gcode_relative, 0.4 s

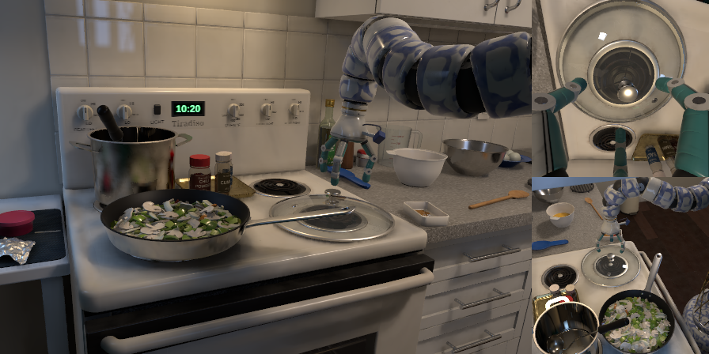R 548 -663 112, 8 3 -100, 90 43 8, 108, tips 0 -61 146, 54 31 145, -54 32 145. Camera 384 403 402, 31 -91 -28, -94 -33 5

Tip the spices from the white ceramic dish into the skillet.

G91 G1 X-82.3 Y-51.2 Z2.1 A-0.5 B1.7 C-9.8 S110.6
M100 (thumb) 0.0 2.5 1.1
M100 (index) -4.7 -3.3 2.1
M100 (middle) 5.6 -3.3 2.7
